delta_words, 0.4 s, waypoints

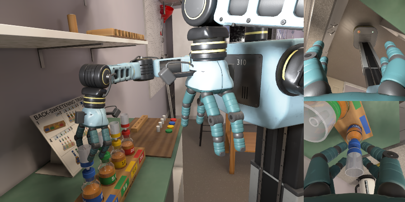R -190 273 510, -14 98 -16, 75 0 -66, 24, tips 18 -20 131, 19 20 131, -19 22 131, -19 -22 132. L 98 154 351, 0 100 0, -26 0 96, 112, tips 19 66 131, 19 -66 131, -19 -66 131, -19 66 131. Base. Camera 485, -2 25 97, 100 6 0

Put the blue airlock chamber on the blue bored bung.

R down 12 tipaway 0 close 1t500500500i500500500m500462480r500538481 L right 0 tipaway 0 B500500500
